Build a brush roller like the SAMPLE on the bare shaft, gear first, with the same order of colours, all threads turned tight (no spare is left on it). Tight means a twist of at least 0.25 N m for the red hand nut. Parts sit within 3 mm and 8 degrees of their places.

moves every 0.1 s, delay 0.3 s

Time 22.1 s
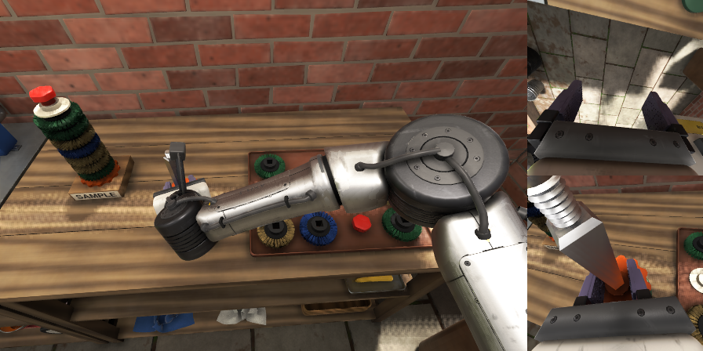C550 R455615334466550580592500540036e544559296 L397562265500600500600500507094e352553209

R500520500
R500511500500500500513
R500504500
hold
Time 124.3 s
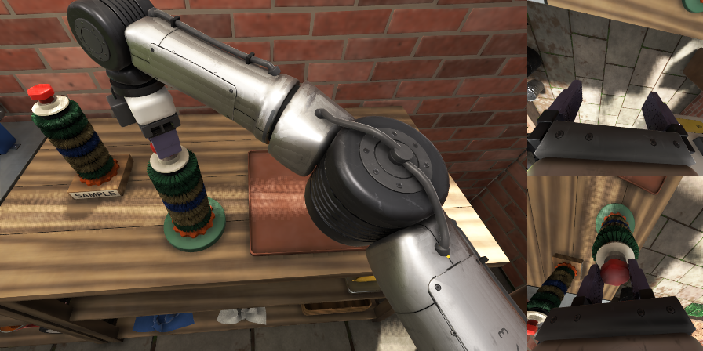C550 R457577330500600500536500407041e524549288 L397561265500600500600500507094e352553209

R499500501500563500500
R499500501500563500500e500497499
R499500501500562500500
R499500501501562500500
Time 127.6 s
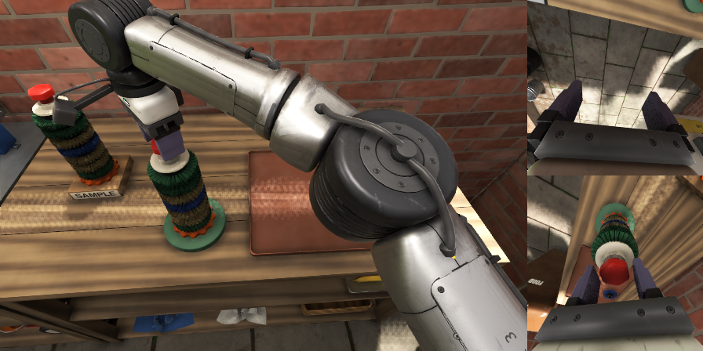C550 R456577330500600500418500558053e524547287 L397561265500600500600500507094e352553209

R500500500500437500500e499500500
R500500500500438500500
R500500500500438500500
R500500500500438500500
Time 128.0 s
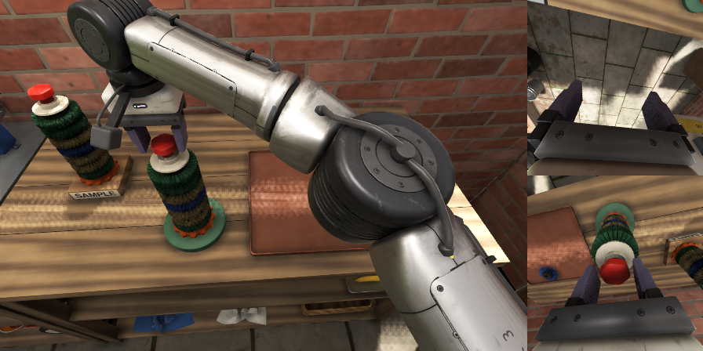C550 R456577330500600500404500472053e524548287 L397561265500600500600500507094e352553209

R500500500500437500500e499500500
R500500500500437500500
R500500500501438500500
R499501500500438500500
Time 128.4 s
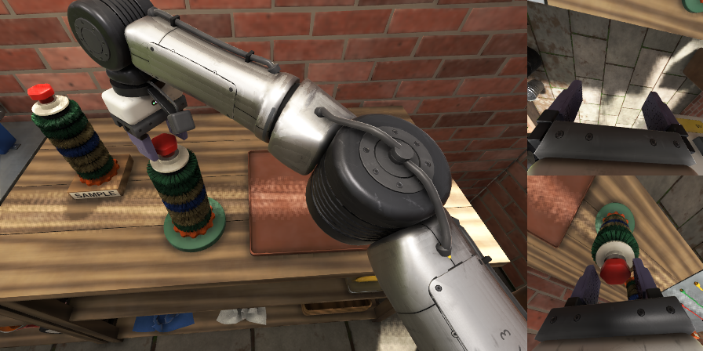C550 R456577330500600500462500407053e524549288 L397560265500600500600500507094e352553209

R500500500500438500500e499499500
R500500500500438500500
R500499500501437500500
R500500500500437500500
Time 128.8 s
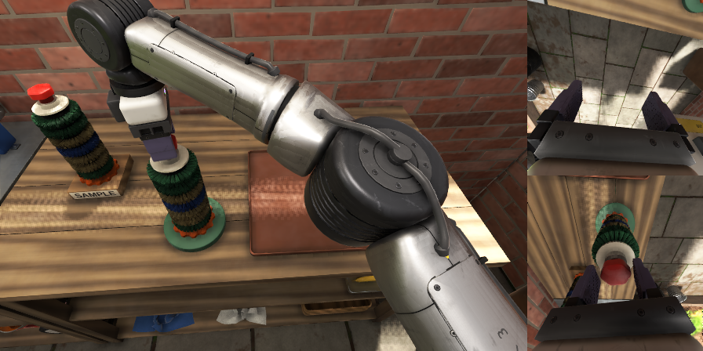C550 R456577330500600500548500412053e523549288 L397560265500600500600500507094e352553209

R500500500500439500500e500499500
R500501500500444500500
R500500500500455500460
R500500500500475500460
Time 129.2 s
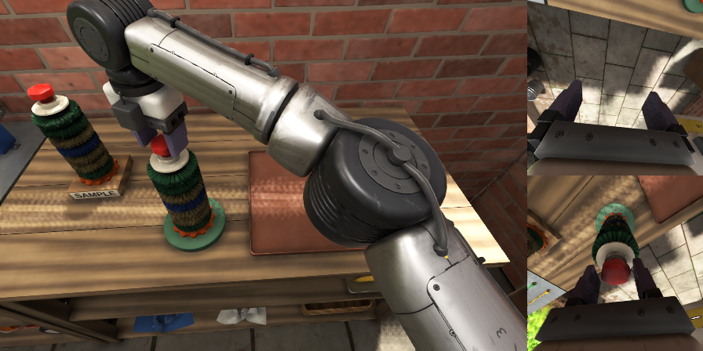C550 R456577330500600500599500483053e523550288 L397560265500600500600500507094e352553209

R500500500500492500460
R500500500500499500500
R500500500500500500460
R500500500500500500490
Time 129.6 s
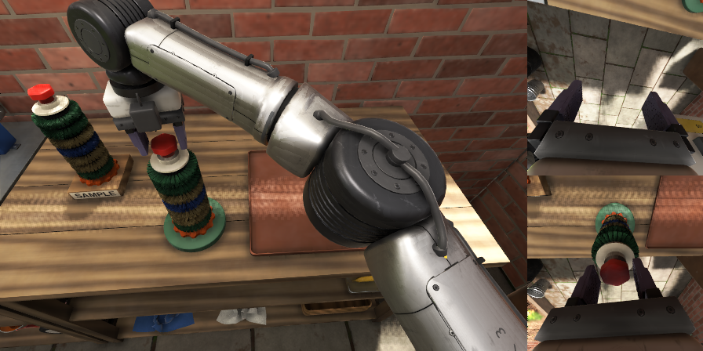C550 R456577330500600500597500525043e523550288 L397560265500600500600500507094e352553209

R500500500500508500490
R500500500500527500490
R500500500500545500500
R500500500500556500500e502496499
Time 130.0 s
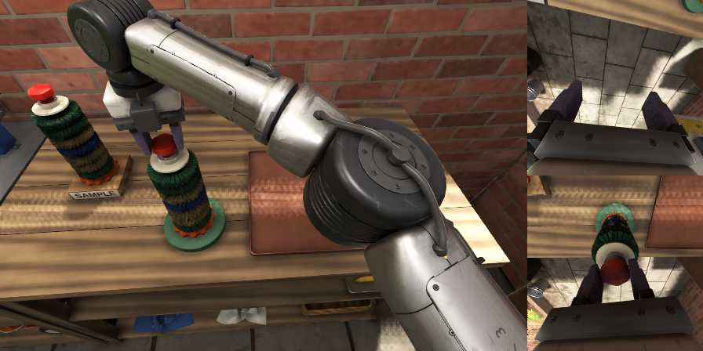C550 R456577330500600500598500521041e523550288 L397560265500600500600500507094e352553209

R500500500500561500500
R500500500500562500500
R499500500500562500500
R499500500500562500500
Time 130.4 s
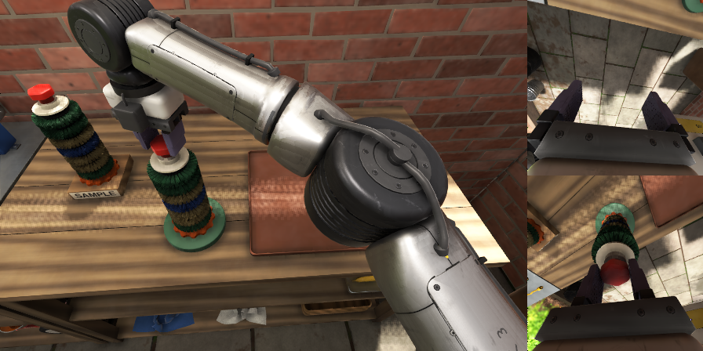C550 R456577330500600500586500449041e524549288 L397560266500600500600500507094e352553209

R499500500500563500500e500496499
R499500501500563500500
R499500501500562500500
R499500501500562500500
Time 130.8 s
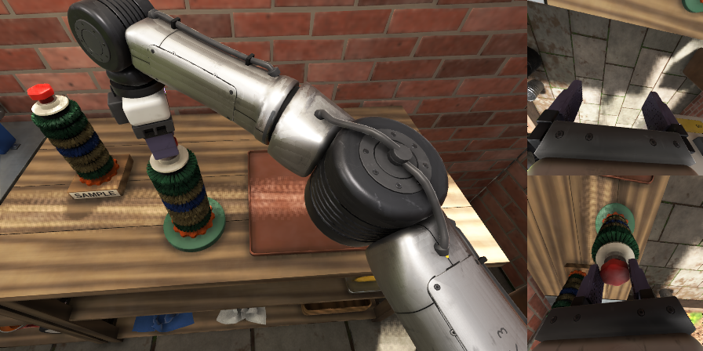C550 R456577330500600500514500401041e524549288 L397561266500600500600500507094e352553209

R499500501500563500500e500497499
R499500501500563500500
R499500501500562500500
R499500501500562500500
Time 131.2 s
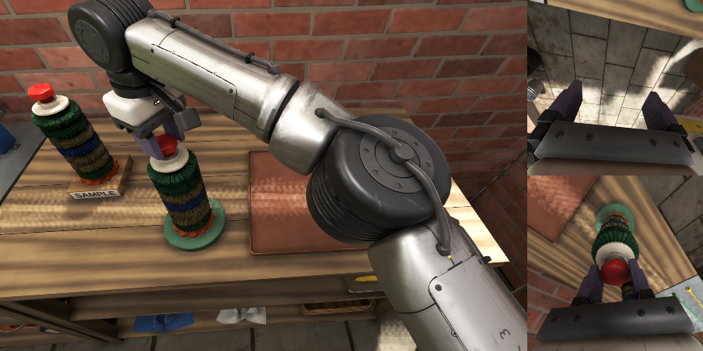C550 R456577330500600500431500427041e524548288 L397561266500600500600500507094e352553209

R499500501500563500500e500496498
R500500501500563500500
R500500501500563500500
R500500501500562500500
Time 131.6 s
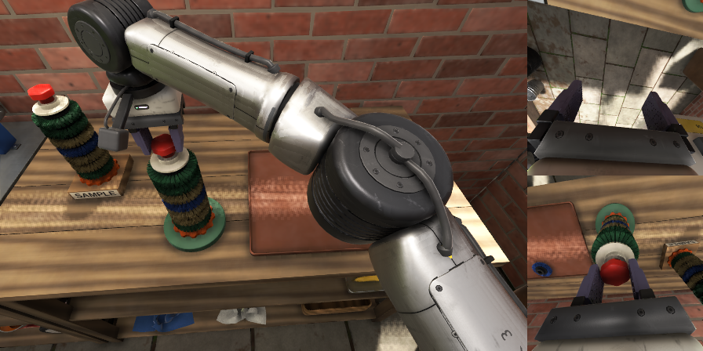C550 R456577330500600500400500508041e524548288 L397561266500600500600500507094e352553209

R500500501500562500500e499496499
R500500501500563500500
R500500501500561500500
R500500501500557500500
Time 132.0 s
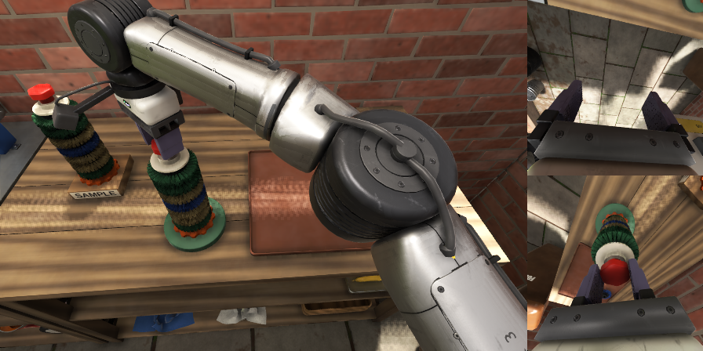C550 R456577330500600500444500583041e524547287 L397561266500600500600500507094e352553209

R500500501500546500500e500496499
R500500501500525500500
R500500501500508500500
hold
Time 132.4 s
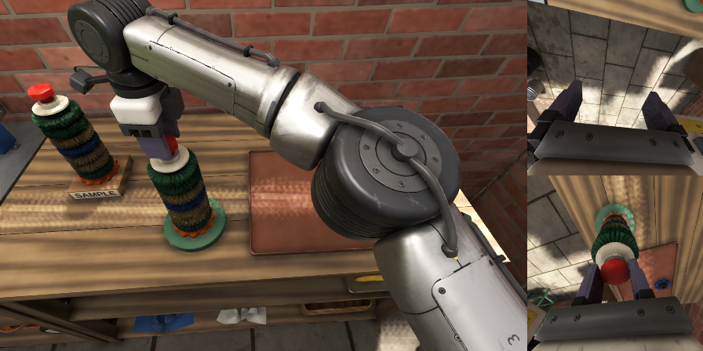C550 R456577330500600500520500598041e524546287 L397560265500600500600500507094e352553209

hold
R500500501500500500512
hold
hold
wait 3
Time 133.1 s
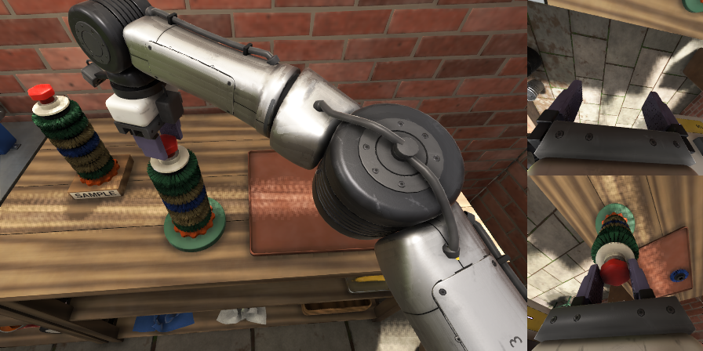C550 R456578330500600500528500596041e524545287 L397561265500600500600500507094e352553209

R500500499500492500500
R500500499500473500500
R500500500500455500500
R500500500500444500500
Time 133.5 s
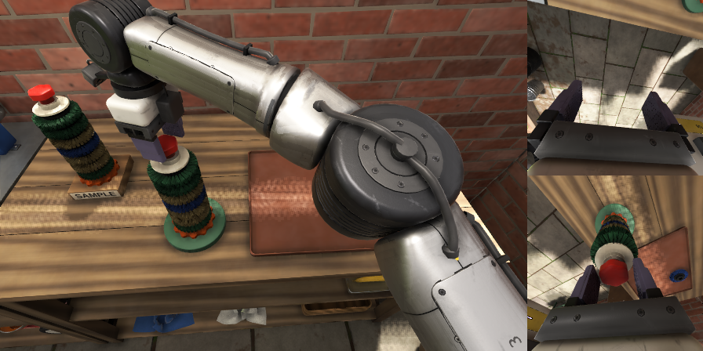C550 R456578331500600500527500596053e524545287 L397561265500600500600500507094e352553209

R500500500500439500500e499501500
R500500500500438500500
R500499500500438500500
R500500500500438500500
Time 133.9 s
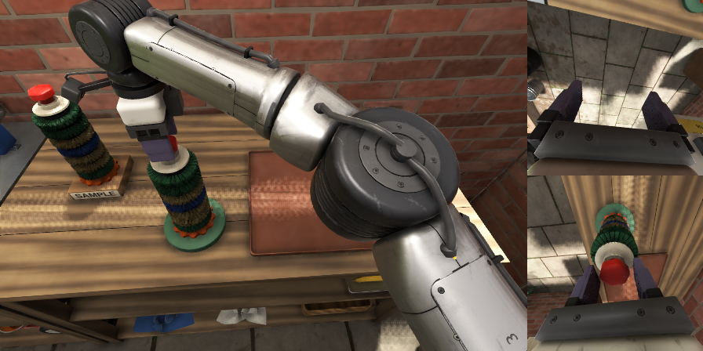C550 R456578330500600500462500593053e524547287 L397561266500600500600500507094e352553209

R500500500500437500500e500500500
R500500500500437500500
R500500500500438500500
R500501500500438500500
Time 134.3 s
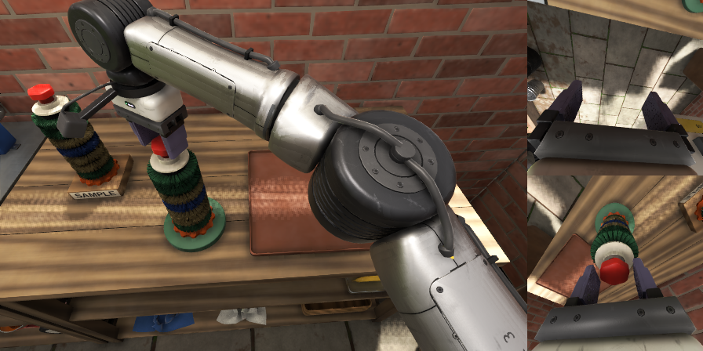C550 R456577330500600500404500528053e524548287 L397560266500600500600500507094e352553209

R500500500501437500500e500500501
R500500500500437500500
R500500500500438500500
R500501500500438500500
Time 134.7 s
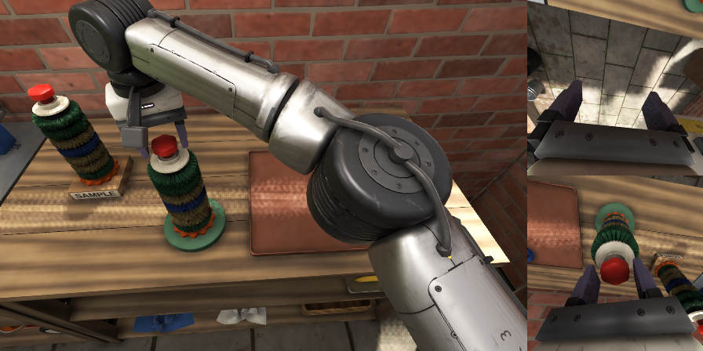C550 R456578330500600500418500442053e524549288 L397561265500600500600500507094e352553209

R500500500500438500500e501499499
R500499500500438500500
R500499500500438500500
R500500500500438500500
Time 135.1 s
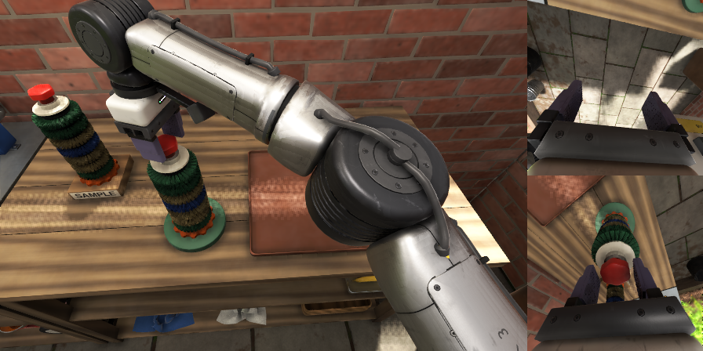C550 R456578330500600500494500400053e524549288 L397561265500600500600500507094e352553209

R500500500501437500500
R500500500501437500500e502498500
R500501500500439500500
R500500500500444500500
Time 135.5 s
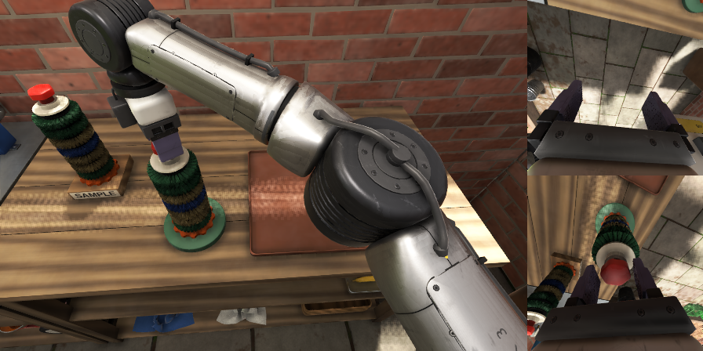C550 R456577331500600500574500433053e524550288 L397561265500600500600500507094e352553209

R500500500500454500460
R500500500500475500460
R500500500500492500460
hold
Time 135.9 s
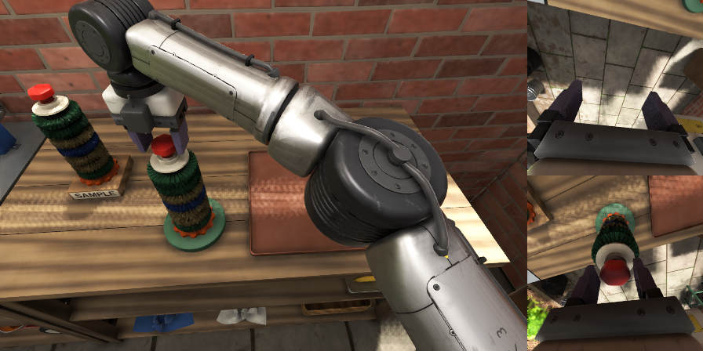C550 R456577330500600500599500511053e524550288 L397561266500600500600500507094e352553209

R500500500500500500460
R500500500500500500490
R500500500500507500490
R500500500500523500490
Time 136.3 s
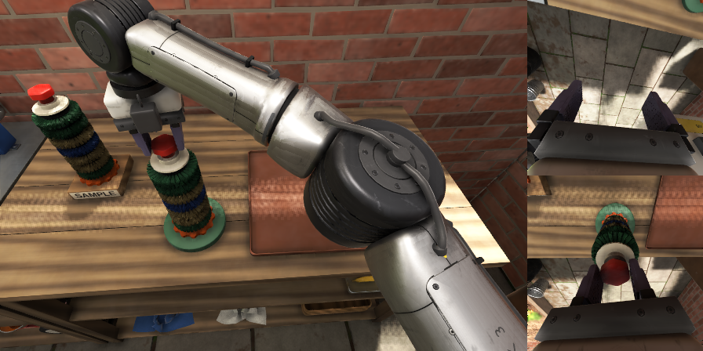C550 R456577330500600500597500525042e524550288 L397561265500600500600500507094e352553209

R500500500500540500500e499497500
R500500500500553500500
R500500500500559500500
R499500500500562500500e499498499
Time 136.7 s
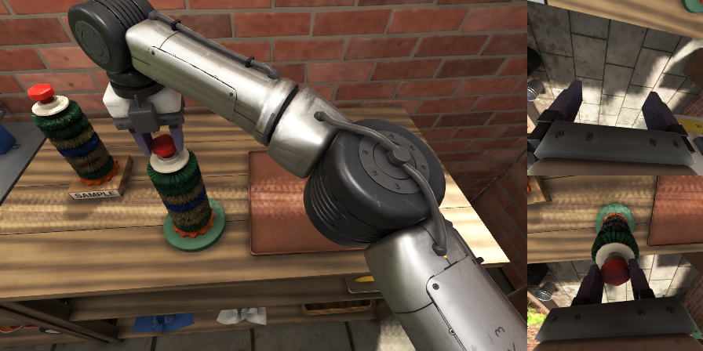C550 R456577330500600500600500503041e524550288 L397561265500600500600500507094e352553209

R499500500500563500500
R499500500500562500500
R499500500500562500500e500498499
R499500500500562500500
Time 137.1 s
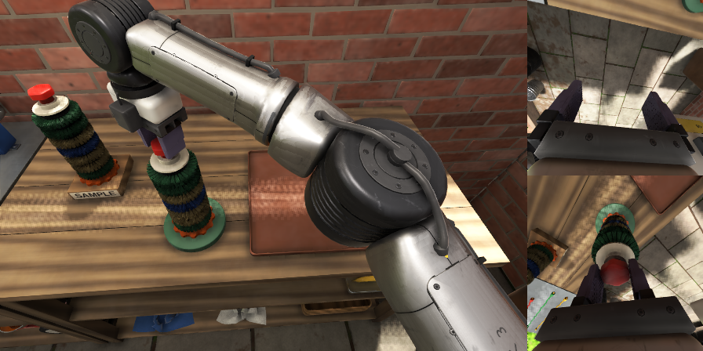C550 R457577330500600500568500427041e524549288 L397561265500600500600500507094e352553209

R499500501500562500500
R499500501500563500500e500498499
R499500501500563500500
R499500501500563500500
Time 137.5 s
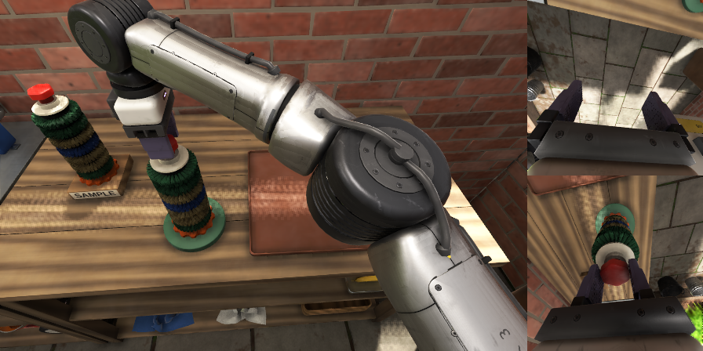C550 R456577330500600500486500401041e524549288 L397561265500600500600500507094e352553209

R499500501500562500500e499499499
R499500501501562500500
R499500501501560500500
R499500501501553500500e500496499
